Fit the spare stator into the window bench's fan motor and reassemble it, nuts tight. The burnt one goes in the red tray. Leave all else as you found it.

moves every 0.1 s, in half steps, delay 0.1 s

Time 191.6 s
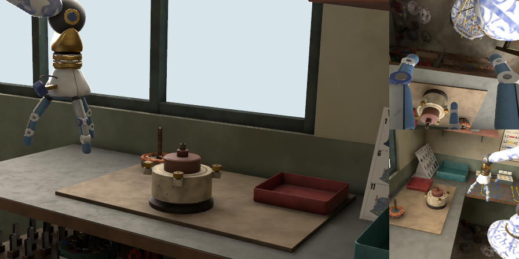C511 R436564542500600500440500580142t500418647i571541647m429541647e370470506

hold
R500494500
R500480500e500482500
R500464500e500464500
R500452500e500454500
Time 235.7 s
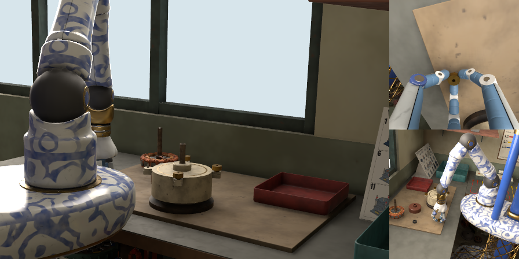C511 R441612612500600500596500529022t500480646i517509646m484509646e439474581

R501490498500504500500t500494500i505503500m494503500
R502474501500508500500i505503500m494503500
R504458502500516500500t500497500m496503500
R518446510500532500500
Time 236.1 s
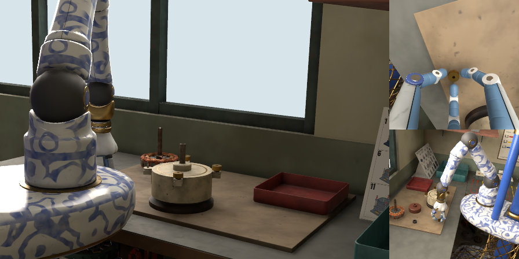C511 R442607612500600500597500523034t500475646i521512646m478512646e438471577

R532438520500550500500
R556438531500560500500
R575444537500562500500e521490482
R590450536498562499500
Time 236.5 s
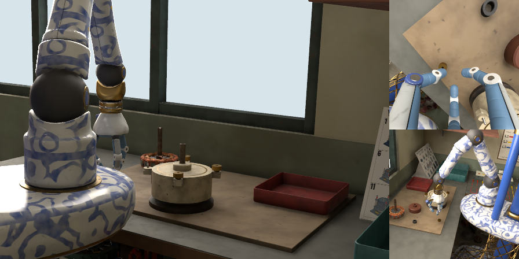C511 R452594618500600501598500482035t500475646i522512646m478513646e440467570

R595456530498562499500
R600462526500564500500
R601466519500562500500
R603472511501562498500
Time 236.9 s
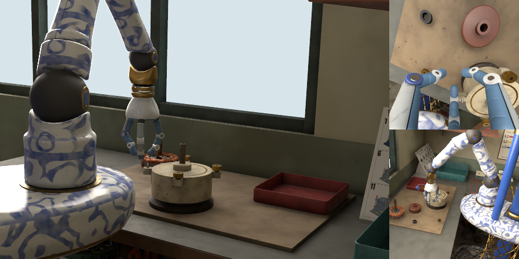C511 R473586623499600500580501441035t500475646i522512646m478513646e445468571

R600476505501562498500
R588484498500560500500
R575492493498554499500
R554504493499536497500
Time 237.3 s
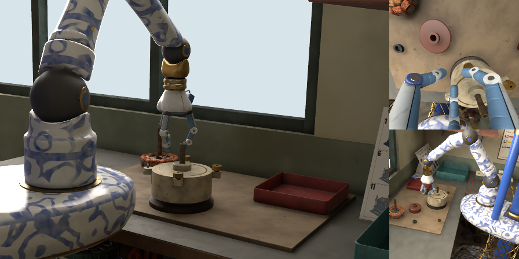C511 R492582623499600500548500412035t500475646i522512646m478513646e451471574

R532510495501518498500
R515508497
hold
R500500500
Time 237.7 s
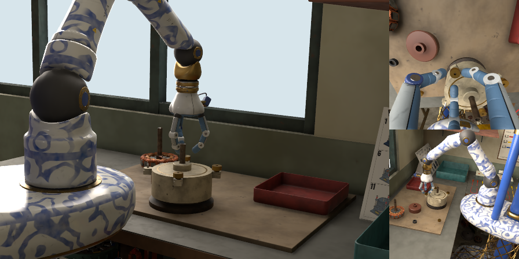C511 R497584622500600500540500408035t500475646i522512646m478513646e452472575

hold
R501502498
R502506496
R502512496
R499518497
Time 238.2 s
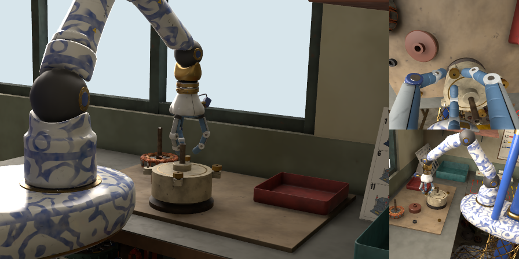C511 R497585622500600500540500409035t500475646i522512646m478513646e453472576

R499522497
R501520498
R500516500
hold
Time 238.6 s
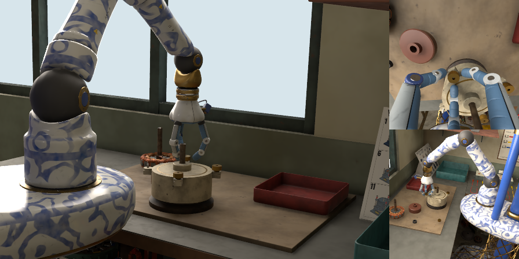C511 R497589622500600500540500409035t500475646i522512646m478513646e454474578

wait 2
Rt500502500i498499500m501499500
R502500501500498500500t500504500i496498500m503498500
R502500501500496500500
R500500500500494500500t500504500i496498500m503498500
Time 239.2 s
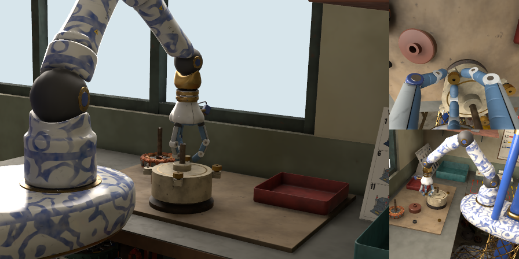C511 R497589622500600500541500409030t500478646i520511646m480512646e454474578

R500500500500492500500t500504500i496498500m503498500
R501500498500488500500t500504500i496498500m503498500
R501500498500476500500t500502500i496498500m503498500
R500500500500464500500t500499500i501500500m503498501
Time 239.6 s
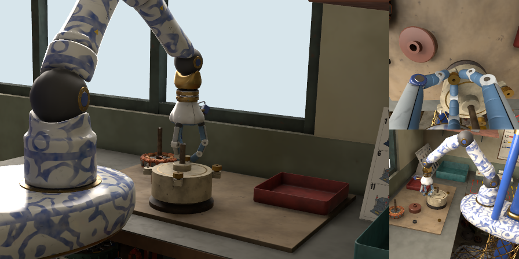C511 R497589622500600500548500413022t500481647i516509647m483510646e455474577

R500500500500446500500i501500500m503498501
R500500500500426500500t500504499i495497498m503499499
R501502498500404500500t500509497i488493495m509496495
R501502498500388500500t500513494i483490491m515493491
